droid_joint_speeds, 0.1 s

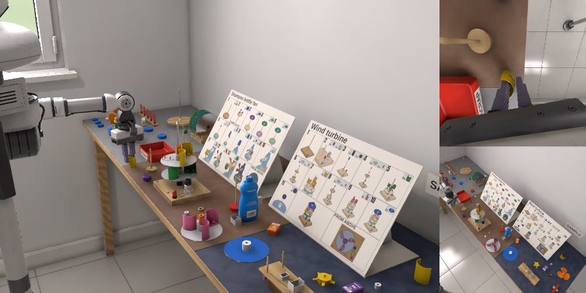R joints -69 85 91 98 94 89 70, 733 180 36, 0 -1 -100, -99 14 -1, 15. Torso joints 594. Base. Camera -275 -1141 698, 71 61 -35, 65 -76 0

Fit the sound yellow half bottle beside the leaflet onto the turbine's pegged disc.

[0.00, 0.12, -0.11, 0.02, -0.13, 0.10, -0.01, 0.86, 0.000, 0.000, 0.000, 0.00]
